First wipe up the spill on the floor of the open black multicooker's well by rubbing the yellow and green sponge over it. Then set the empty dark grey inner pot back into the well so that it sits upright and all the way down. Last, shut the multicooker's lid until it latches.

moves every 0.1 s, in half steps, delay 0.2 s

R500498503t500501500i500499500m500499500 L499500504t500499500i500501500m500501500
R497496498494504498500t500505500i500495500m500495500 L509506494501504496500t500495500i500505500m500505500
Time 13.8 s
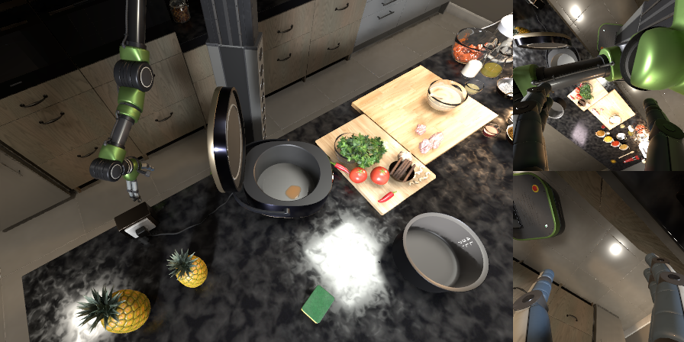C559 R367736380500600500478500403126t500425646i512574647m488574647e381650442 L509532449500600500522500597126t500575645i512426647m488426647e508552393

R490494487486512495500 L523518480506512489500t500495500i500505500m500505500
R481492478479520492500t500504500i500496500m500496500 L536530462510520480500t500498500i500501500m500501500
R477488470474526491500t500504500i500496500m500496500 L543538450512526474500t500492503i500506502m500506502
R472482467471530488500t500504500i500496500m500496500 L546542439512530471500t500499500i500501500m500501500
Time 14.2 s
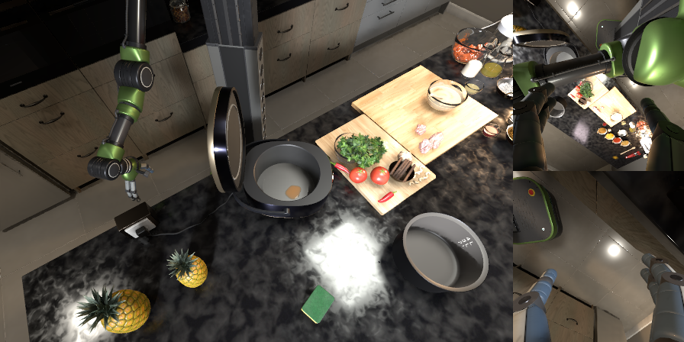C559 R365735377502600493472494404121t500430646i512568647m488568647e380651444 L513535446506600503528496596123t500570646i512431647m488431647e506557391

R472476464470530487500t500504500i500496500m500496500 L546542435512532471500t500492502i500507502m500507502
R472470467469530484500t500504500i500496500m500496500 L546542432512532471500t500486502i500511502m500511502
R475462466469530484500t500504500i500496500m500496500 L548542429509534472500t500482503i500514503m500514503
R478454469469532484500t500504499i500497499m500497499 L546542425509534472500t500508498i500495498m500495498
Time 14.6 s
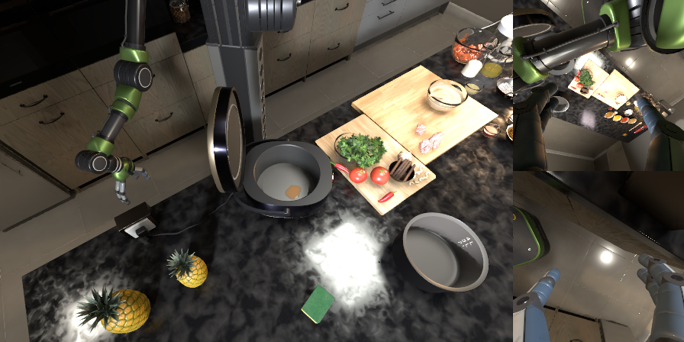C559 R361733371506597477456482412111t500435646i512564647m488564647e377654448 L521541435522597507542484589112t500564647i512435648m488435648e501568389

R482446467472532484500t500504499i500497499m500497499 L546542419509534472500
R487438468472530481500t500504500i500496500m500496500 L543544412508536473500t500514496
R494428465473528480500t500506500i500495500m500495500 L544546405508536473500t500505498
R504416465472528477500t500506500i500495500m500495500 L543548400508536476500
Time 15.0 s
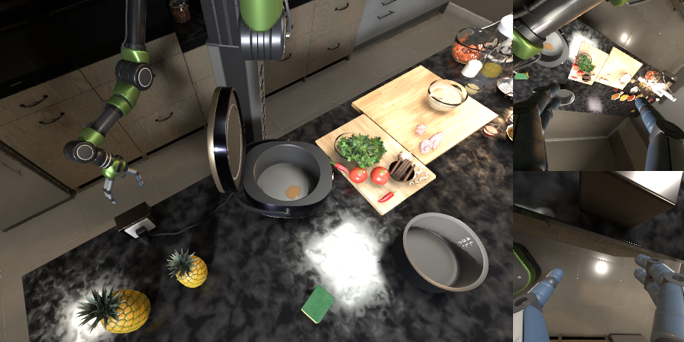C559 R357723363509590456436472429100t500441645i512558646m488558646e374659455 L530550419542591506557469576117t500568646i512434647m488434647e496589388

R516404465475526474500t500505500i500495500m500495500 L543550397507536478500
R532394467477522470500t500505500i500495500m500495500 L539552394504536481500
R546390469481516468500t500506500i500495500m500495500 L535552394503536482500
R556388472486512469500t500505500i500495500m500495500 L529554394502536487500
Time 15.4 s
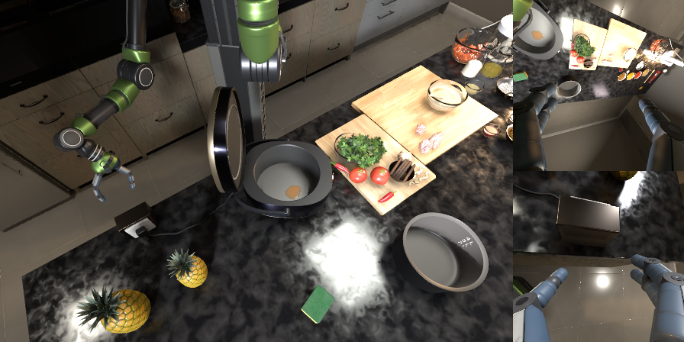C559 R359706356513580441421473445088t500447645i512553647m488552647e374661459 L537559399555584500567457560119t500569646i512433647m488433647e496605391

R564390475489508472500t500505500i500495500m500495500 L525558394500534490500
R570394480493504472500t500505500i500495500m500495500 L521562393500532493500
R576396485495502474500t500505500i500495500m500495500 L517564395500532497500
R580398487498500473500t500505500i500495500m500495500 L511566396498530499500
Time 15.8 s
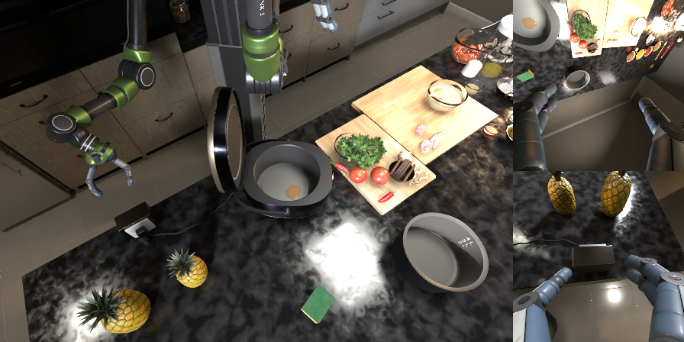C559 R370686351522572434414484452076t500454645i512547646m488547646e375661458 L542569379559580489575451545119t500569646i512433647m488433647e497617395

R583400490499498474500t500505500i500495500m500495500 L506568399498530503500
R583402490502496477500t500505500i500495500m500495500 L500570400496528505500
R584402491504496478500t500505500i500495500m500495500 L495572401497528508500
R585402494504494478500t500505500i500495500m500495500 L490574400496528509500
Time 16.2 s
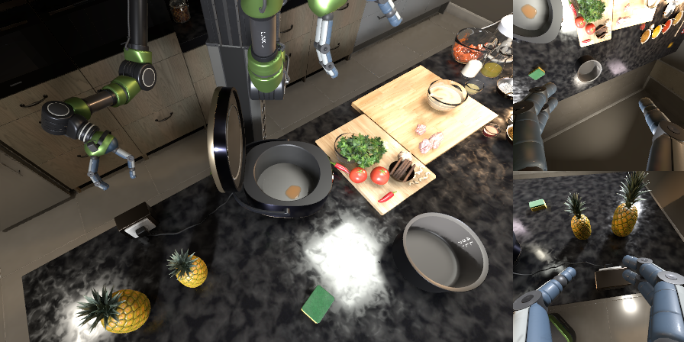C559 R385668348533567434412497452064t500460645i512541646m488541646e377659454 L543581360556580479582451530119t500569646i512433647m488433647e499625398

R584402495507494478500t500505500i500495500m500495500 L486574402496526512500
R582402497507494478500t500505500i500495500m500495500 L483574402496524512500
R582400497508492479500t500505500i500495500m500495500 L479572404498524513500
R581398498507490480500t500505500i500495500m500495500 L478572403498524513500
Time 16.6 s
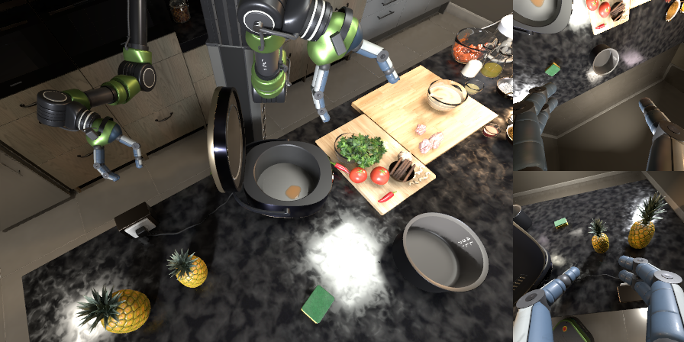C559 R398653346543565437414509450054t500465645i512536646m488536646e379656449 L540594343547583470588456519119t500569646i512433647m488433647e500629400

R580396500509488482500t500505500i500495500m500495500 L475572404498524513500
R578396503509486482500t500505500i500495500m500495500 L473572402498524513500
R576396505510486483500t500505500i500495500m500495500 L473570402498524513500
R571396508509484484500t500505500i500495500m500495500 L473568402498526513500
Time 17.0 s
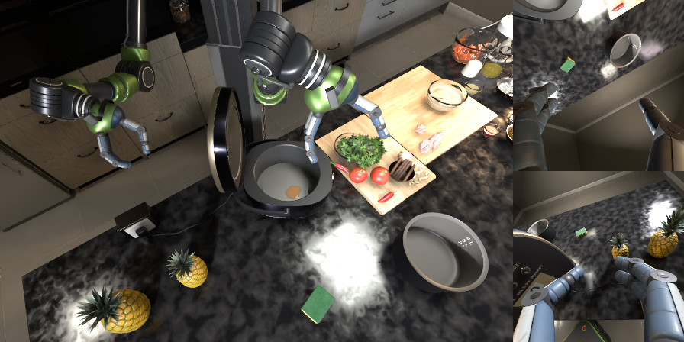C559 R413635346554563444419521446042t500471645i512530647m488530647e382650442 L535607325536586464593463506119t500569646i512433647m488433647e501631401

R568398513508482486500t500505500i500495500m500495500 L473568402498526513500
R560406517508482489500t500505500i500495500m500495500 L475570404498526513500
R552416517507484490500t500505500i500495500m500495500 L475572404495526514500
R541432516506486492500t500505500i500495500m500495500 L476572405495526514500
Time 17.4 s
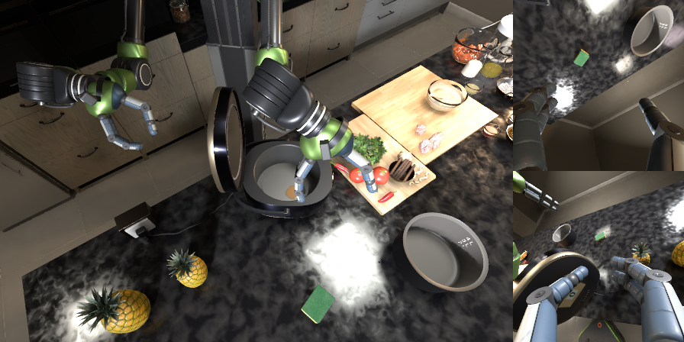C559 R428614347566560455428533439029t500478645i512524647m488524647e387638431 L529622305521589459595472489119t500569646i512433647m488433647e502629400

R531446516505488494500t500505500i500495500m500495500 L477574408494528515500
R520464513t500505500i500495500m500495500 L477576410494528515500
Rt500505500i500495500m500495500 L478574416492528517500
Rt500505500i500495500m500495500 L478570429491526516500
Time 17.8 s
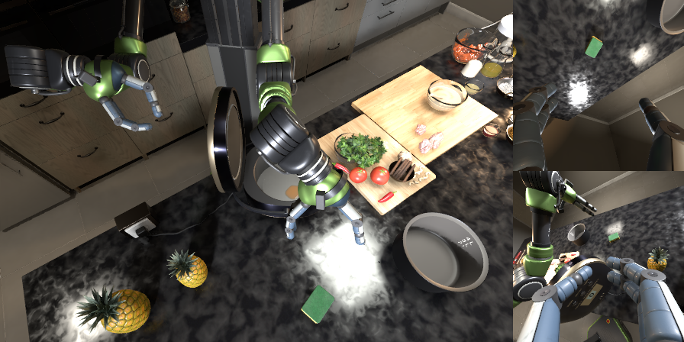C559 R435604349571559462434538435017t500484645i512518647m488518647e389632427 L524637287506589456594480474119t500569646i512433647m488433647e504624397

Rt500505500i500495500m500495500 L480562440490522517500
Rt500505500i500495500m500495500 L484552455491518516500
Rt500505500i500495500m500495500 L487542468492514514500
Rt500505500i500495500m500495500 L490526483494510508500
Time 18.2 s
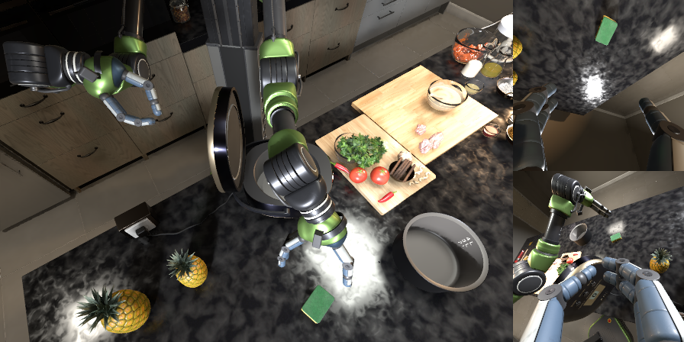C559 R435603349572559462434538435007t500489645i512513647m488513647e389632426 L520648276492588453592488462119t500569646i512433647m488433647e506619395

Ri500495500m500495500 L495510494496506505500
Ri500495500m500495500
Rt500504499i500497499m500497499 L499496504
Rt500512494i500491496m500491496
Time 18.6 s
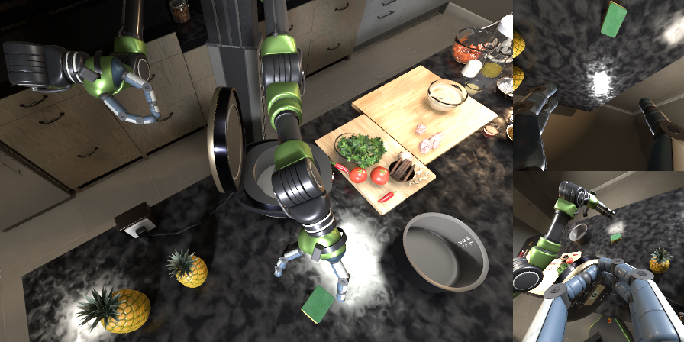C559 R435603349572559462434538435000t500494645i512507647m488507647e389632426 L519653272485586451590492457119t500569646i512433647m488433647e507616394

Rt500519489i500486492m500486492
Rt500519489i500485493m500485493
Rt500511494i500491496m500491496
R498496506t500504499i500496499m500496499 L498494509
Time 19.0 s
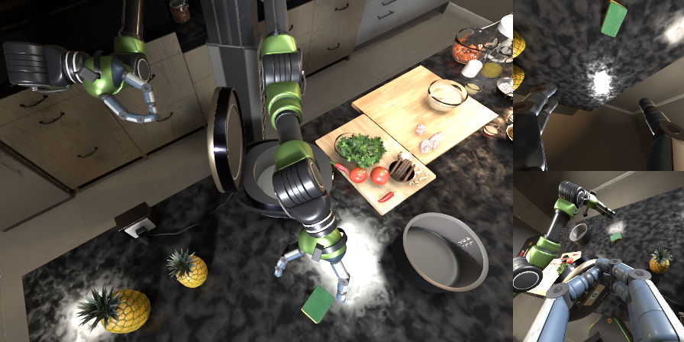C559 R435603349572559462434538435000t500499643i512504645m488504645e389632426 L519653272484586451590492457119t500569646i512433647m488433647e508616394

R497496508t500498501i500501500m500501500 L497492510
Rt500498500i500501500m500501500
hold
hold
